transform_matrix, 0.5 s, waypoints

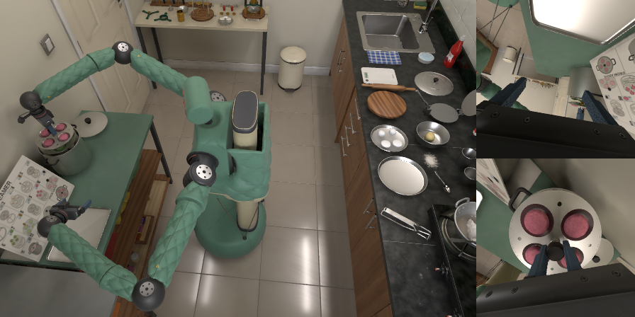R 876 34 1036, 1 0 -100, 81 -59 1, 29. L 636 390 961, 3 -85 -53, 100 4 0, 110. Base. Camera -198 1069 2274, 7 -60 -80, -100 -9 -2
right matrix: 0.586 0.811 0.008 0.876 0.811 -0.586 0.001 0.034 0.005 0.006 -1.000 1.036; gripper: 0.029
left matrix: -0.020 0.999 0.029 0.636 0.533 0.035 -0.845 0.390 -0.846 -0.001 -0.534 0.961; gripper: 0.110
base: 0.000 0.000 0.000

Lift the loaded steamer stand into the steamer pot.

right matrix: 0.586 0.810 0.006 0.876 0.810 -0.586 0.000 0.034 0.003 0.005 -1.000 0.957; gripper: 0.000
